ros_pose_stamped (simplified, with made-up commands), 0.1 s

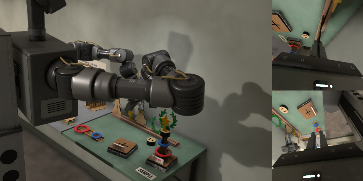R 352 -204 265, -10 51 -85, -98 -19 0, 14. L 584 -7 136, 12 -51 -85, 98 21 1, 4. Base. Camera -346 -1138 817, 57 73 -37, 80 -59 6
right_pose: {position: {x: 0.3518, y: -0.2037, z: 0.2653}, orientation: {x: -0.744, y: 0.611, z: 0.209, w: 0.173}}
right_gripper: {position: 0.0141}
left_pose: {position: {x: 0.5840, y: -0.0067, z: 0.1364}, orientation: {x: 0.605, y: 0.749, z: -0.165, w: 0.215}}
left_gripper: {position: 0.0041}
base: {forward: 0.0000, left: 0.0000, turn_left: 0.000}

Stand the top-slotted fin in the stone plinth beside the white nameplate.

right_pose: {position: {x: 0.3510, y: -0.2046, z: 0.2671}, orientation: {x: -0.744, y: 0.611, z: 0.210, w: 0.173}}
left_pose: {position: {x: 0.5390, y: -0.0351, z: 0.1485}, orientation: {x: 0.594, y: 0.759, z: -0.146, w: 0.223}}
left_gripper: {position: 0.0004}
base: {forward: 0.0001, left: 0.0000, turn_left: 0.000}
